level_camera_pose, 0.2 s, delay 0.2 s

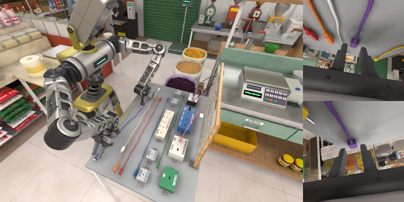R -279 721 344, -37 69 -62, 86 0 -51, 30. L 7 721 839, 36 70 62, -86 0 50, 27. Base. Camera 747, 1 69 73, 100 -1 0
R430680336463569438586500449030 L502680460536570562414500550027 B500500500

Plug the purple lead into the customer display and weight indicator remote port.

R431683336463570438586500449030 L502683460536570562414500551027
